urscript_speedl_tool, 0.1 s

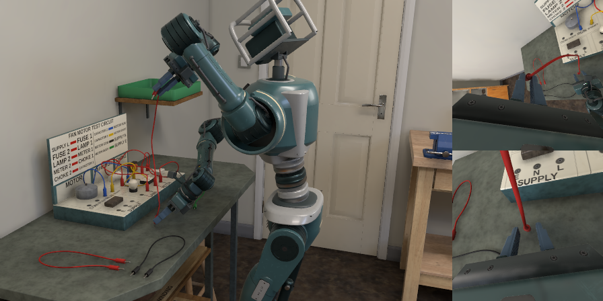R -222 665 1508, -73 68 0, 10 12 99, 34. L -207 220 1475, -72 65 -25, 50 74 45, 11. Base. Camera 701, 0 27 96, 100 -1 0

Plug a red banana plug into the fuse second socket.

speedl(in_tool([-0.003, 0.000, 0.003, 0.00, 0.00, 0.00]), a=5) # right
rq_move(255) # right
speedl(in_tool([0.000, 0.000, 0.000, 0.00, 0.00, 0.00]), a=5) # left
rq_move(255) # left
set_base([0.000, 0.000, 0.00])
